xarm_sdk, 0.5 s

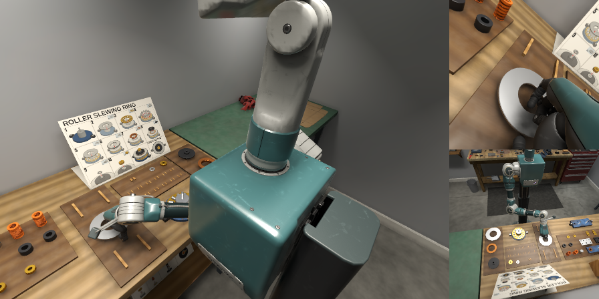R 472 111 19, 1 1 -100, 100 1 1, 29, tips 16 17 107, 16 77 108, 6 44 74, -10 40 66, -21 39 60. Base. Camera -78 294 757, 49 -66 -57, -75 -65 11
arm.set_servo_cartesian([472.4, 111.0, 18.6, 179.4, -0.4, 90.5])
arm.set_gripper_position(255)
arm.move_thumb(16.3, 16.8, 106.6)
arm.move_index(16.0, 77.3, 107.7)
arm.move_middle(6.3, 43.7, 74.0)
arm.move_ring(-10.1, 39.9, 66.4)
arm.move_little(-21.4, 39.1, 59.9)
base.move(0.0, 0.0, 0.0)

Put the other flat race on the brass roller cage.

arm.set_servo_cartesian([472.4, 110.7, 13.5, 179.5, -0.3, 90.5])
arm.set_gripper_position(149)
arm.move_thumb(17.2, 26.8, 106.6)
arm.move_index(17.0, 67.1, 107.7)
arm.move_middle(6.3, 43.8, 74.0)
arm.move_ring(-10.2, 39.9, 66.5)
arm.move_little(-21.0, 38.9, 60.2)
base.move(0.0, 0.1, 0.0)
